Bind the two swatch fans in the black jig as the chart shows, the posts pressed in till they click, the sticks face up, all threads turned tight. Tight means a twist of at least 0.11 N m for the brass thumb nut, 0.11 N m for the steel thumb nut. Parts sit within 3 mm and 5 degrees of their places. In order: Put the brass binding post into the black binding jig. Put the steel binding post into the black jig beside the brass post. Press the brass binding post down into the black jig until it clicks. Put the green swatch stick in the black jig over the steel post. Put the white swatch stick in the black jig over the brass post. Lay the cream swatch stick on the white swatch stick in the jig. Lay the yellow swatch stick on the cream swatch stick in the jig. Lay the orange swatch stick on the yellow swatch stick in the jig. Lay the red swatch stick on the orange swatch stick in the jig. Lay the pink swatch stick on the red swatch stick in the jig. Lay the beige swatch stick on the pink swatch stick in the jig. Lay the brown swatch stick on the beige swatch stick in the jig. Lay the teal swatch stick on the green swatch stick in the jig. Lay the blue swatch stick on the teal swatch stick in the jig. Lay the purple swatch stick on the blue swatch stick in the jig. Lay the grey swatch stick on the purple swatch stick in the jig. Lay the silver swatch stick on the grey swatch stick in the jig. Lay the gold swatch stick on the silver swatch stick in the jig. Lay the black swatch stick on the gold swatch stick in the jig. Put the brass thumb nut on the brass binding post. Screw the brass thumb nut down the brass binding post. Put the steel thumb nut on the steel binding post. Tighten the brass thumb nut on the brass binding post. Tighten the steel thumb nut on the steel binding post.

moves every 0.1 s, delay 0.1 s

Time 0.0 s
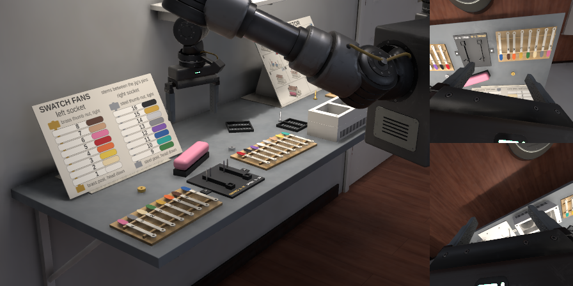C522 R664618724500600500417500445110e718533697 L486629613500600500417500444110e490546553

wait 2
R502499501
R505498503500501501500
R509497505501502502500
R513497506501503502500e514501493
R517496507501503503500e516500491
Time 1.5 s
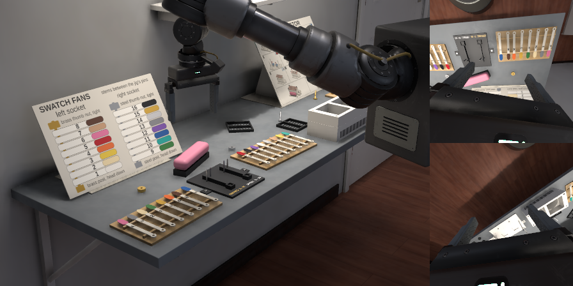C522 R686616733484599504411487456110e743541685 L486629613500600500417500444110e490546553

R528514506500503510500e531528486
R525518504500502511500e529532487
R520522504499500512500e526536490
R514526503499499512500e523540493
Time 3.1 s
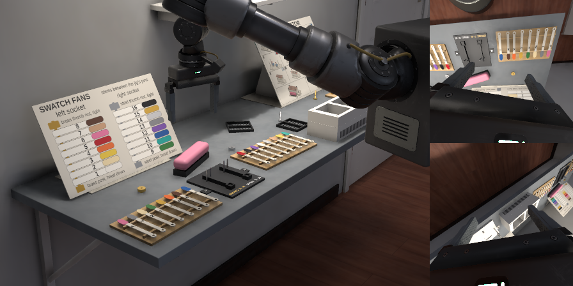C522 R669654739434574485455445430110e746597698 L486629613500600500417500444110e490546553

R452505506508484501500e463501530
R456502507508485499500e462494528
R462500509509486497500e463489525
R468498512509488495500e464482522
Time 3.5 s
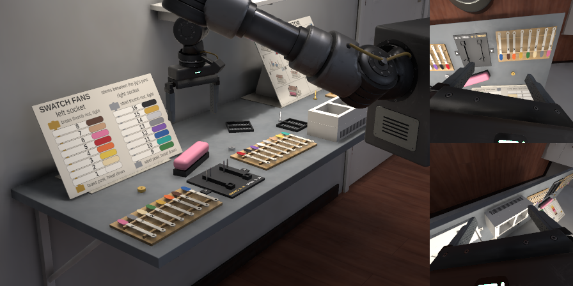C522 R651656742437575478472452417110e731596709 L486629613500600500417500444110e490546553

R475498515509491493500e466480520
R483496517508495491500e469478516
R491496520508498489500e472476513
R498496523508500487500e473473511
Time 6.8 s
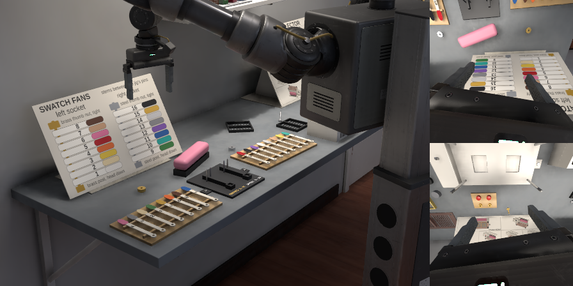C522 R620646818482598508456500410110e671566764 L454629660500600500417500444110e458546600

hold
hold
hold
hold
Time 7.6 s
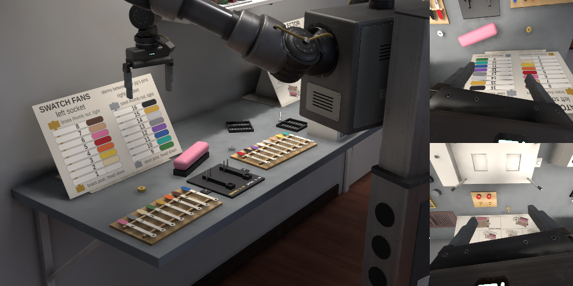C522 R620645817481598509456500410110e671566764 L455629659500600500417500444110e459546599

R482523506500505500460
R474531508500507500460
R469538508500508500460
R467539508501509500460
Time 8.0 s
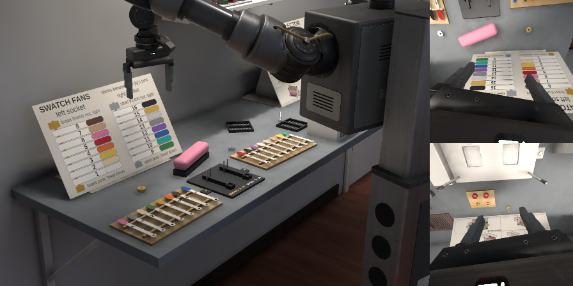C522 R614653819482598510451500413069e666571766 L455629659500600500417500444110e459546599

R468539509501509500474
R471536509501508500500
R477528507501506501500
R485519504501504501500
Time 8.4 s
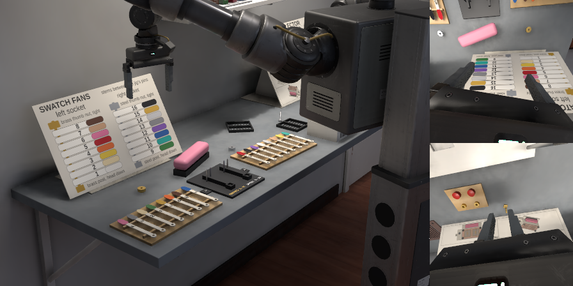C522 R601670822484598512440500420028e649583768 L454629659500600500417500444110e459546599

R493509502
R498503500500501500500
hold
hold
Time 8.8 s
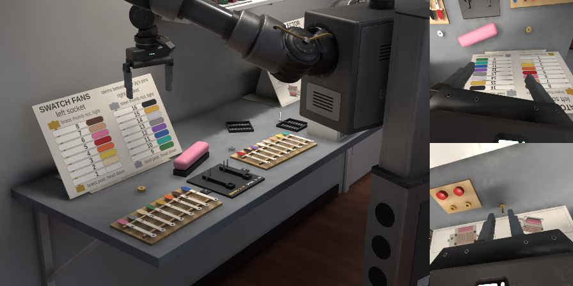C522 R598673823483598513438500421028e647585768 L455629659500600500417500444110e459546599

hold
hold
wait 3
R497505501
R495512503
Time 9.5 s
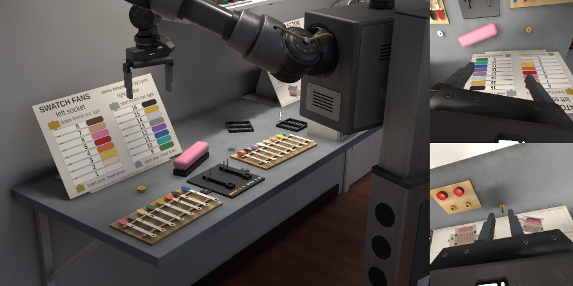C522 R598673823483598513438500422028e646585768 L454629659500600500417500444110e459546599

R493517503
R494518503
R495517502
R497514502
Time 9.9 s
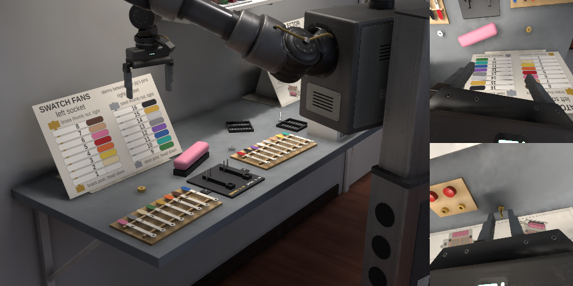C522 R595680824484598513438500422028e642589768 L454629659500600500417500444110e459546599

hold
hold
hold
R500500500500500500494
hold
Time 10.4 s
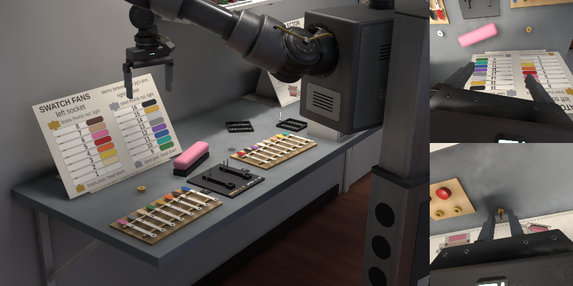C522 R595682824484598513438500422028e640592768 L454629659500600500417500444110e459546599

hold
R500500500500500500494
hold
R500499500500500500494
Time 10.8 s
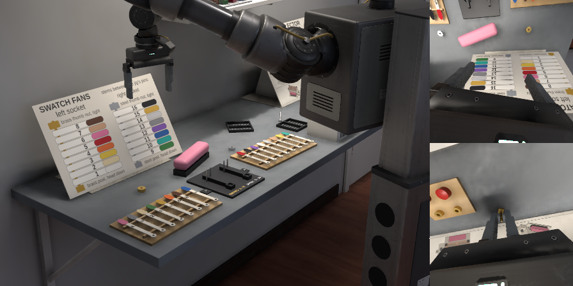C522 R595682824484598513438500422016e640592768 L454629659500600500417500444110e459546599

hold
R500500500500500500497
hold
R500500500500500500497
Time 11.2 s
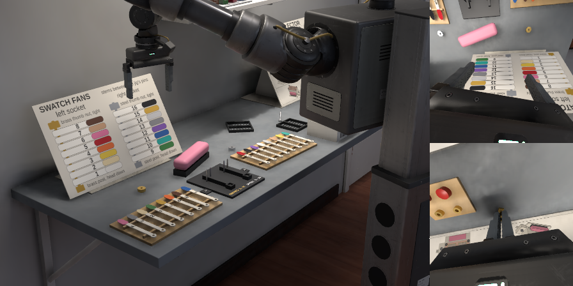C522 R595682824484598513438500422005e640592768 L454629659500600500417500444110e459546599

hold
hold
R501496499
R502489498e506488502
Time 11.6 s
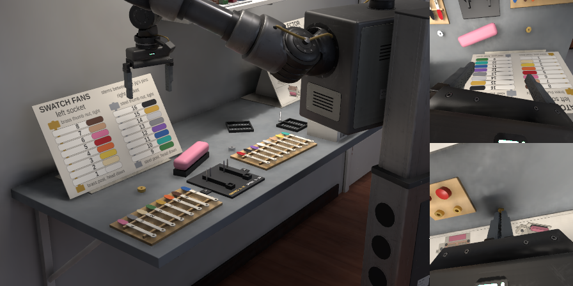C522 R595682824484598513438500422003e639592768 L454629659500600500417500444110e459546599

R502478491500500500504
R502467480
R500461469
R498460461
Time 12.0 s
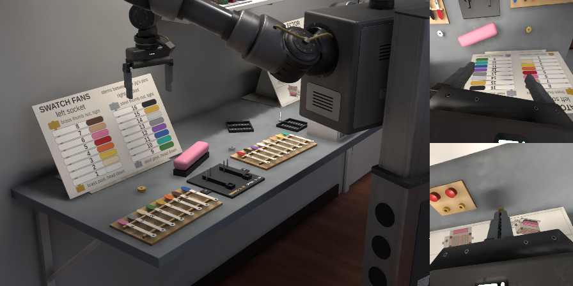C522 R595671818484598513438500422003e649582768 L454629659500600500417500444110e459546599

R494464456
R491467453e518477497
R487472452e509480497
R482477450499499500500e503482497
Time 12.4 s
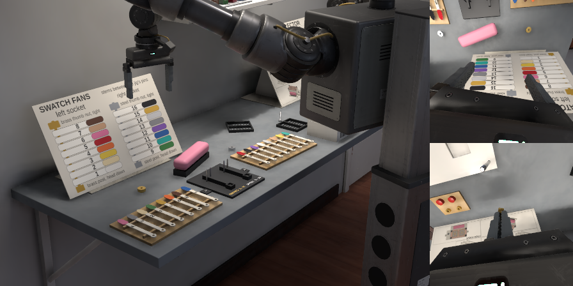C522 R592658801483598514438500422003e657573767 L455629659500600500417500444110e459546599

R477485449
R473491449
R469494451500499499500
R465494454
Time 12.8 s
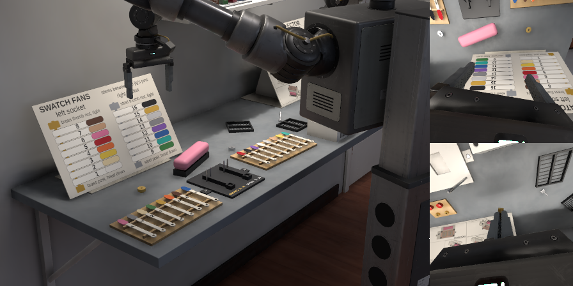C522 R583653781483598513439500421003e653570767 L455629659500600500417500444110e459546599

R461491458e461490497
R458488461e456487494
R457485465499499500500e455481490
R457483469e454478486
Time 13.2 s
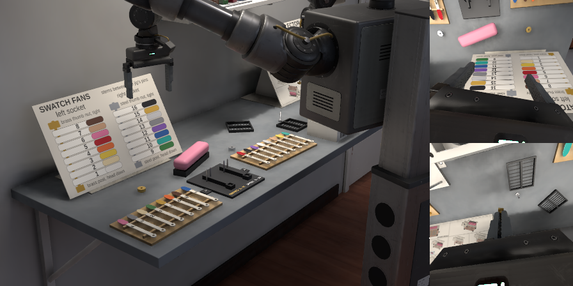C522 R569650767484598513439501421003e641567766 L455629659500600500417500444110e459546599

R463484476e462480486
R472488483
R485494490
R493497496
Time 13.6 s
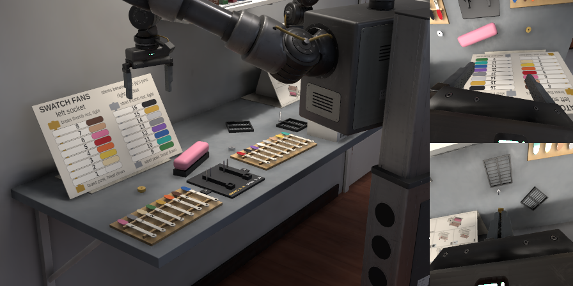C522 R556644758484598513440500420003e626560761 L454629659500600500417500444110e459546599

hold
hold
hold
hold
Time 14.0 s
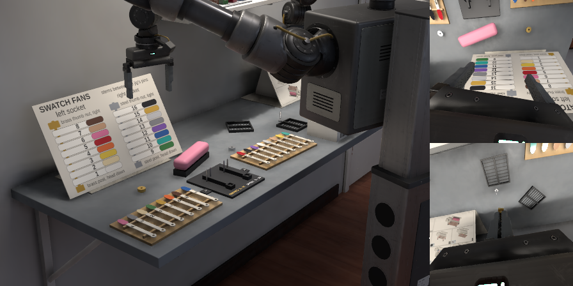C522 R555644758484598512440500420003e624560760 L455629659500600500417500444110e459546599

hold
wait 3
B498500498
B490500491
B479500481
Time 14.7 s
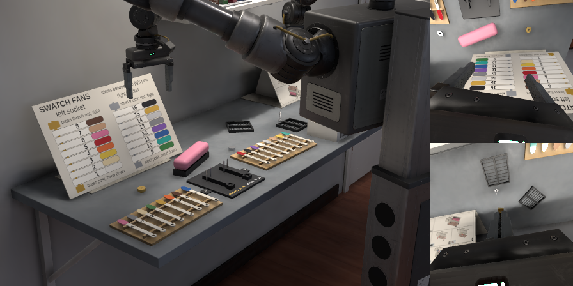C522 R555644758484598512440500420003e624560760 L455629659500600500417500444110e459546599

B468501471
R505497497 L504497498 B458501461
B448502453
B441503447
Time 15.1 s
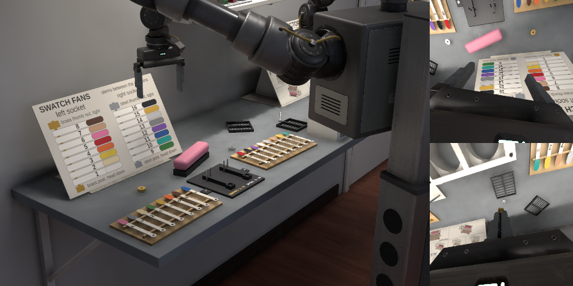C522 R572644751485598514434500425003e641560748 L464629660500600500413500450110e464546600

B435503442
R501499499 L501499499 B433504441
B430504438
B430504437
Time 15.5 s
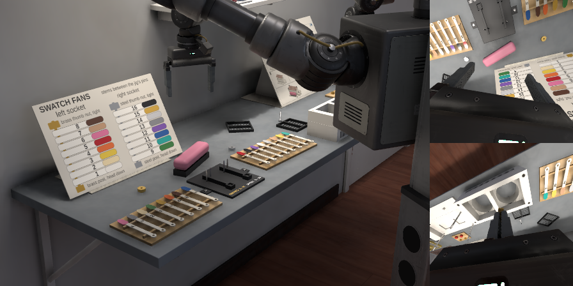C522 R611644730487598516421500439003e683560709 L488629661500600500405500467110e478546602

B433504441
B436504444
B441503449
B450502457
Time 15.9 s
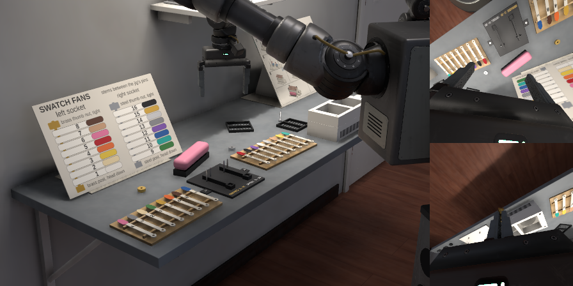C522 R643644703490598518412500453003e709560672 L510629657500600500401500484110e490546601

B460502465
B469501473
R499501503 L499501502 B480501483
R498500502 L498501500
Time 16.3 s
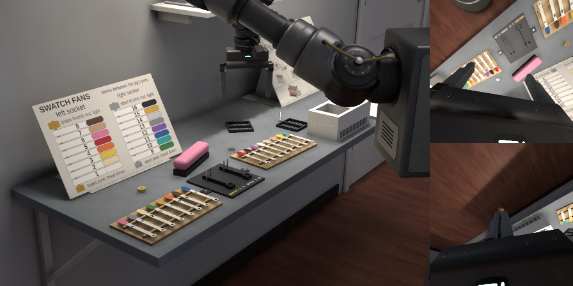C522 R659644686492598519408500462003e720560652 L522629652500600500400500494110e495546599

B499500504
B502501514
R499501501 B503501525
R499500499 B505501535
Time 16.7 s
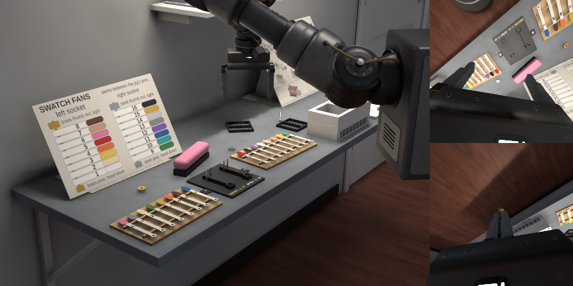C522 R655644686492598519408500460003e715560655 L519629649500600500400500491110e493546593

R498499498 L499499498 B506501546
B507501555
R498500500 B508501564
L499500499 B508501569
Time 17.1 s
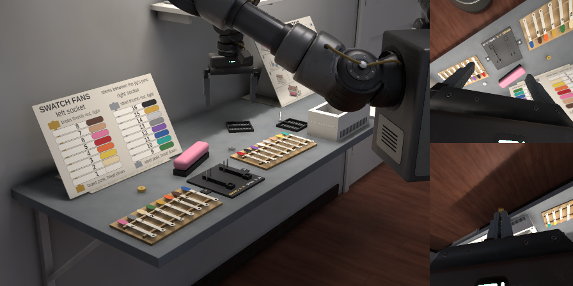C522 R634644690489598518415500447003e696560669 L505629634500600500403500477110e486546573

B509501575
L500499498 B509501579
B509501582
R499500500 B509501582
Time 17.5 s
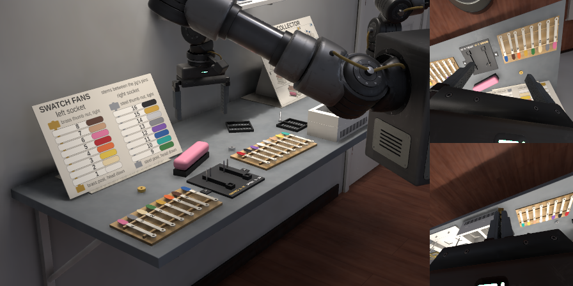C522 R601644690486598515429500430003e665560683 L487629606500600500410500457110e482546542

B510501583
B510501581
B509501578
B508501572
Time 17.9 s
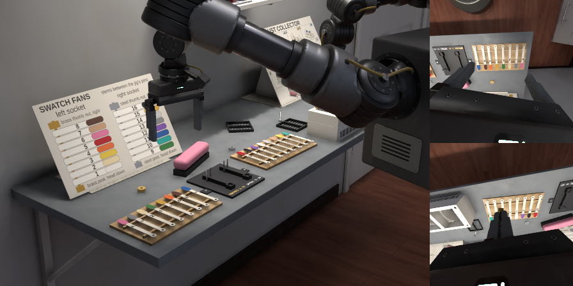C522 R570644683483598511445500417003e638560690 L476629578500600500421500439110e484546518

B507501567
B506501559
L501500501 B505501550
R501500501 B505501540
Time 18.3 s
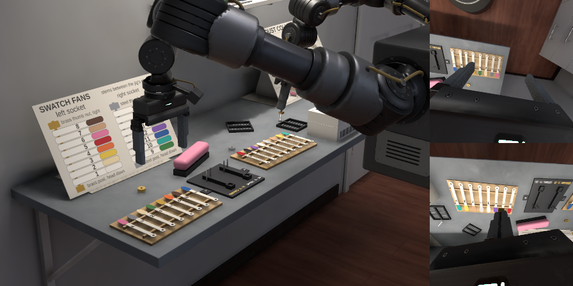C522 R543644671481598508462500407003e609560691 L472629549500600500434500425110e491547493

B503501530
R502500502 B502501519
L501499501
L501499502
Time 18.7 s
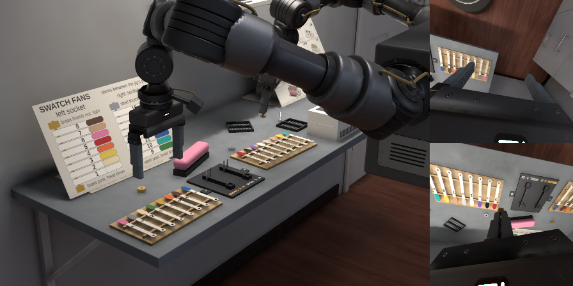C522 R532644664480598506471500404003e596560689 L472629536500600500441500419110e496547482

hold
hold
hold
hold
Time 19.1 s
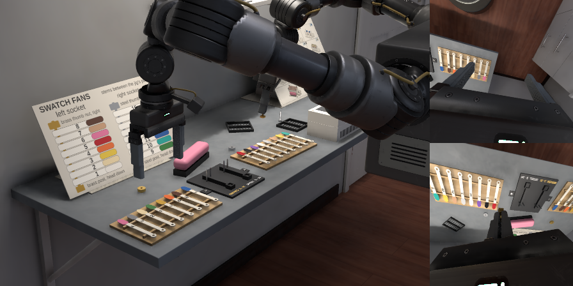C522 R532644664480598506471500404003e596560690 L472629536500600500442500419110e496546482

R496504494 B500500500
R491510487
R483519476500501500500
R476525467
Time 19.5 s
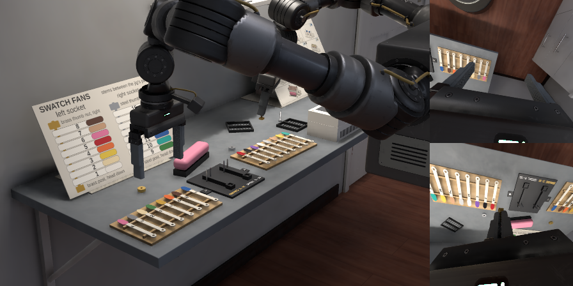C522 R531646661480598506471500404003e594561688 L472629536500600500442500419110e496546482

R472530460500501500500
R470531458e462520465
R471531459500501501500
R471531459500501501500
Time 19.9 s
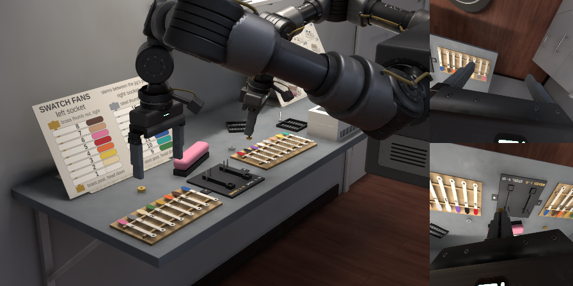C522 R521656647481598506470500405003e580568677 L472629536500600500442500419110e496546482

R472531460500502501500
R472530461
R478523469
R485515479
